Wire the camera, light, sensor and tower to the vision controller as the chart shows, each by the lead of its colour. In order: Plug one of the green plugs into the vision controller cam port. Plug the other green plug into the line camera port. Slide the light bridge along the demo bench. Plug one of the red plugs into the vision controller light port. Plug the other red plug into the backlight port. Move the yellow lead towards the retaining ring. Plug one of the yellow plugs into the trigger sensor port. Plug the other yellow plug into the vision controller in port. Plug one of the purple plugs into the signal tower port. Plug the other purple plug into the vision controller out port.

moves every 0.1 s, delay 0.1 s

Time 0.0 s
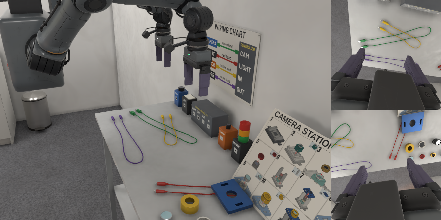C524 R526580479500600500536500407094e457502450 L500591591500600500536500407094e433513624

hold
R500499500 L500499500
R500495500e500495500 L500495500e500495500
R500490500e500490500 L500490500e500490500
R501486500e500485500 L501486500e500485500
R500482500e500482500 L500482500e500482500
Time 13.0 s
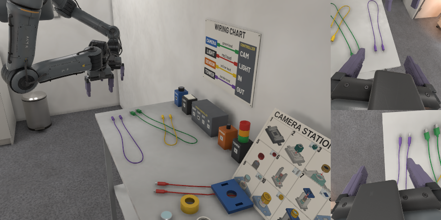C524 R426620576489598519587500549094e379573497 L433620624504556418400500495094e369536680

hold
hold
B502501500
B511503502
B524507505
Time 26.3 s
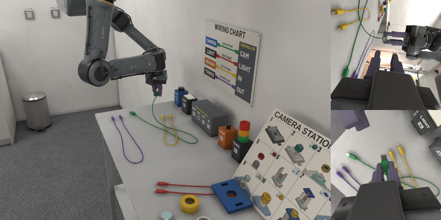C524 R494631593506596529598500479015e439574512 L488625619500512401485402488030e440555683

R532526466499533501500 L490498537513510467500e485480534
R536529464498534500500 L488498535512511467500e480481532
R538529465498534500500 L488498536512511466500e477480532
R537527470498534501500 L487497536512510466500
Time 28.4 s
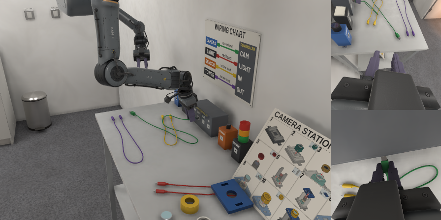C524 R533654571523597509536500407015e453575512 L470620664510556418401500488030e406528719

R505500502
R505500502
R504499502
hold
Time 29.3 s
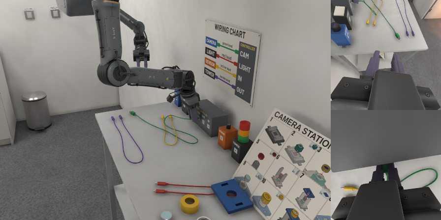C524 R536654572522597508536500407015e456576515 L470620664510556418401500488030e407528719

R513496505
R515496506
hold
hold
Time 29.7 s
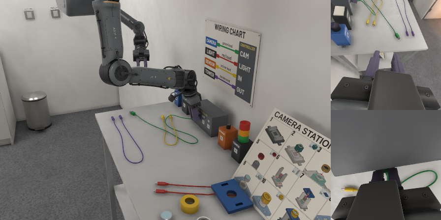C524 R537654573521598508536500407015e457576516 L470620664510556418401500488030e407528719

R507497503
R504498502
R501499501
R499500500
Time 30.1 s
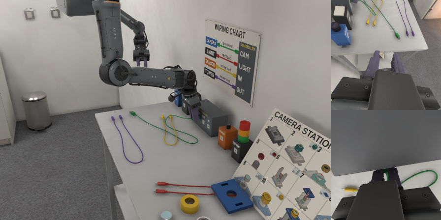C524 R537654573522597508536500407015e456576515 L470620664510556418401500488030e407528719

R498500499
hold
hold
R498500500500500500518
hold
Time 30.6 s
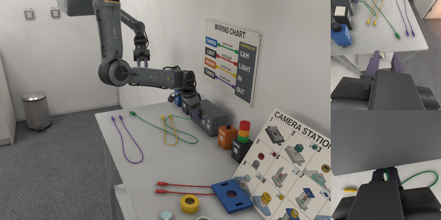C524 R537654573523597509536500407015e456576514 L471620664510556418401500488030e407528719

hold
hold
hold
R500500499
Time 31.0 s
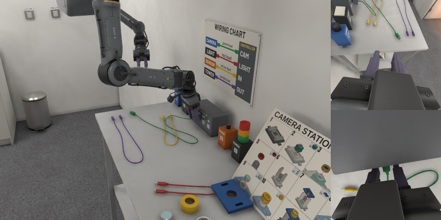C524 R536654573523597509536500407033e456576514 L470620664510556418401500488030e406528719

hold
hold
hold
R498486499
R494471498
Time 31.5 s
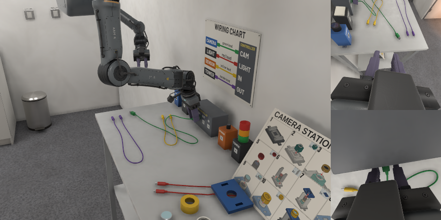C524 R536654573523597509536500407033e456576514 L470620664510556418401500488030e407528719

R486462494
R478460491
R475468490
R479478492
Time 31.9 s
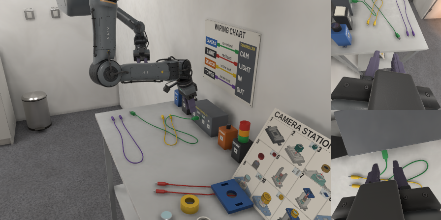C524 R529637570523597509536500407033e443575511 L470620664510556418401500488030e407528719

R488489495
R496497499
hold
hold
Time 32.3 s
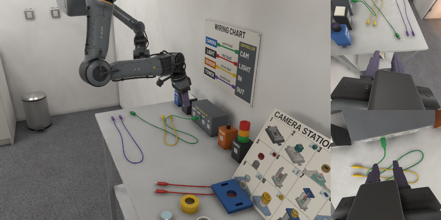C524 R525632568523597509536500407033e440574510 L471620664510556418401500488030e407528719

hold
R497500506500496500500
R491501519500488500500
R481502537501478500500e509502503
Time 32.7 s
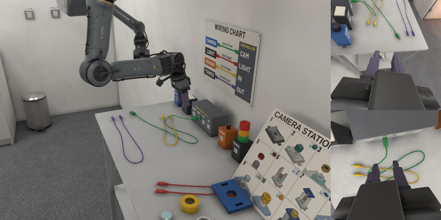C524 R524632570522597510541500409033e440574510 L470620664510556418401500488030e407528719

R469502552501468500500e514503505
R456502560501459500500e517503508
R443504560500451500500e518503510
R432505553500447500500e518503511
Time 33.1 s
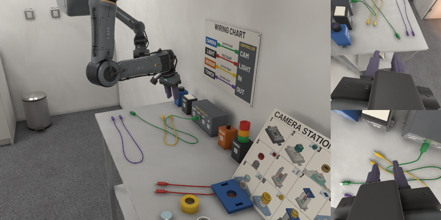C524 R508634593514597521581501442033e446575512 L471620664510556418401500488030e407528719

R427506541500445500500e518503510
R426507526499446500500e517502510 L500500500
R432508511499450500500e515501509
R443508499498457500500e513501507
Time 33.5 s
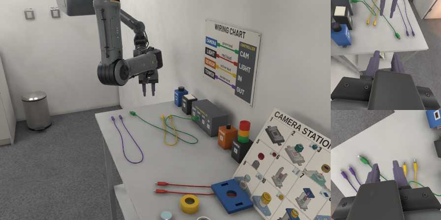C524 R474637609495597523596499527033e457576516 L470620664510556418401500488030e407528719

R457507493498467500500e510501506
R472505493499478501500e506501504
R486503495499488501500e502500503
hold
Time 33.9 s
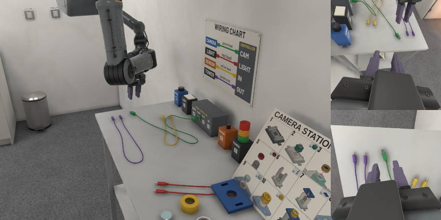C524 R461639607488598518581499558033e460576517 L470620664510556418401500488030e407528719

hold
hold
R499512501500499500497
R499523501500497500500
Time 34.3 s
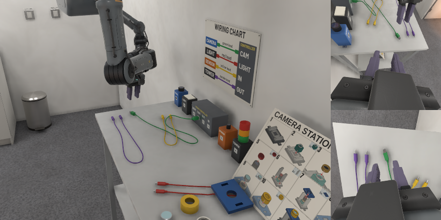C524 R460639607487598518580500560033e460576517 L470620664510556418401500488030e407528719

R500529500500496500500
R500532501500495501500
R501533500500496500500
R501531500
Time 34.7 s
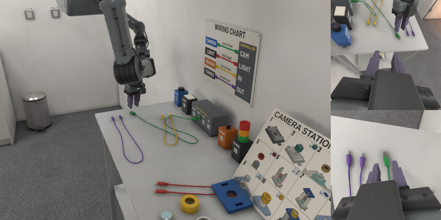C524 R460653607485598516576501565030e468575517 L470620664510556418401500488030e407528719

R500525499
R500517500
R500508501501500500500
R500503500
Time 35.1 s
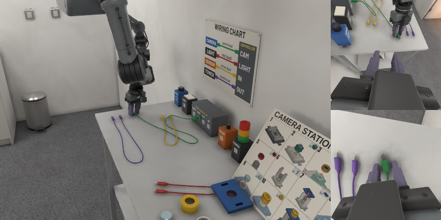C524 R460663607485598516575500566030e472574519 L471620664510556418401500488030e407528719

hold
R500500500500500500470
hold
hold
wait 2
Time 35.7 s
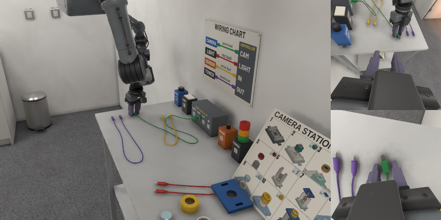C524 R460663607486598516575500566029e472574518 L471620664510556418401500488030e407528719

hold
hold
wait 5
R499500499
hold
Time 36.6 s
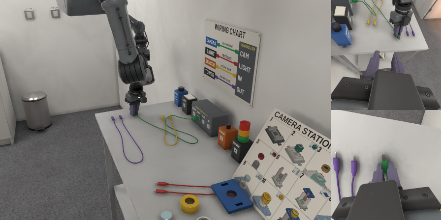C524 R460663607486598516575500566013e472574518 L471620664510556418401500488030e407528719

hold
hold
R500489500 L506502489499500500500
R502477500500502500500 L513504477497500500500
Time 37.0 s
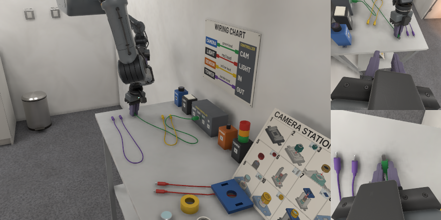C524 R460661607485598517575500566013e471574518 L471620663510556418401500488030e407529718

R511467496501510501500 L517504466493501499500
R520462493502518502500 L519504463490502499500
R529463489502522502500 L518504462486503499500
R536466487502522501500 L517502463484503499500
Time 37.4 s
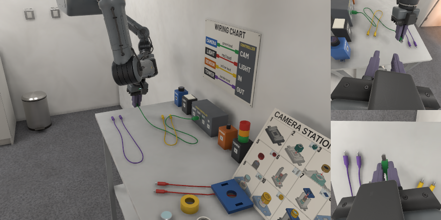C524 R466647605487597521586500551013e468574512 L478622649508546411400499490030e414535714

R539469487502521501500 L515501465483503498500
R539471488502521501500 L514501466483503498500
R535475491502521501500 L513502465484503499500
R529480495502520500500 L513502463486503499500
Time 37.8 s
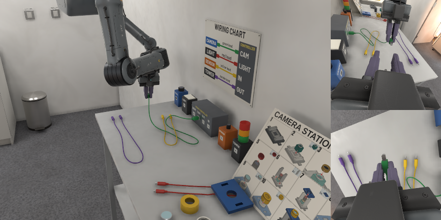C524 R482634599494596528598500520013e463573507 L484623634504521402400500495030e427545703

R519485502502514500500 L512504461491501499500
R510489508501507500500 L510505463496500499500
R504494508500503500500 L506504470499500500500
L504502478
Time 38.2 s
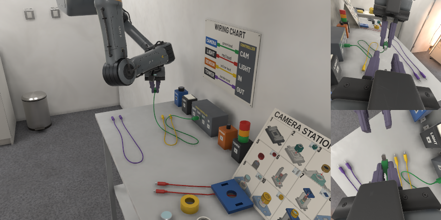C524 R489628600499595531600500503013e461574509 L489624617502509400400500498030e437552691

L501502487
hold
L501500501
hold
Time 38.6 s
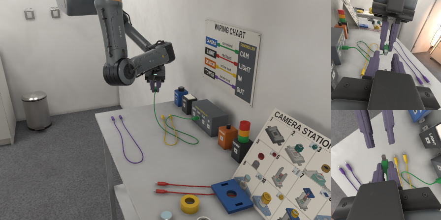C524 R490628601499595531600500502013e461574511 L490625613503510401400500497030e437554688

hold
L499501493499500500500
L499503486
L500503483499501500500
